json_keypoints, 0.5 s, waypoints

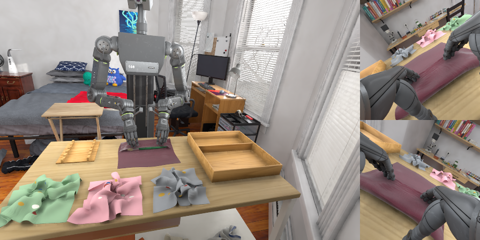R 400 -47 25, 3 24 -97, 100 0 4, 81, tips 13 -11 103, 17 89 104, 3 90 105, -10 90 102, -23 87 86. L 396 66 26, 3 -24 -97, -100 0 -3, 81, tips 12 11 103, 17 -89 104, 3 -89 106, -10 -90 102, -24 -87 86. Base. Camera 1273 -71 499, -89 26 -37, 25 96 8
{"right": {"points": [396.1, -75.3, 141.7, 349.8, -47.2, 23.4, 450.4, -46.8, 27.0], "thumb": [12.7, -11.1, 102.8], "index": [17.4, 88.8, 104.0], "middle": [3.3, 89.6, 105.2], "ring": [-10.3, 90.0, 101.8], "little": [-23.4, 86.9, 86.3]}, "left": {"points": [391.7, 95.1, 142.8, 345.4, 66.3, 24.6, 446.0, 66.1, 28.1], "thumb": [12.3, 10.6, 103.0], "index": [17.5, -89.5, 104.1], "middle": [3.4, -89.1, 105.8], "ring": [-10.2, -90.0, 102.0], "little": [-23.6, -86.9, 86.3]}, "base": [0.0, 0.0, 0.000]}

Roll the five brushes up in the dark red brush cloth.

{"right": {"points": [407.0, -74.9, 143.5, 360.8, -46.9, 25.1, 461.4, -46.4, 28.8], "thumb": [12.7, -11.4, 103.5], "index": [17.0, 89.6, 104.1], "middle": [3.4, 89.0, 105.6], "ring": [-10.3, 89.9, 101.9], "little": [-23.8, 87.7, 85.6]}, "left": {"points": [403.8, 94.9, 143.6, 357.3, 66.1, 25.5, 457.9, 65.9, 28.9], "thumb": [12.4, 10.6, 103.0], "index": [17.4, -89.5, 104.4], "middle": [3.4, -89.6, 104.7], "ring": [-11.0, -90.4, 102.2], "little": [-23.8, -87.7, 85.2]}, "base": [-0.1, 0.0, 0.000]}
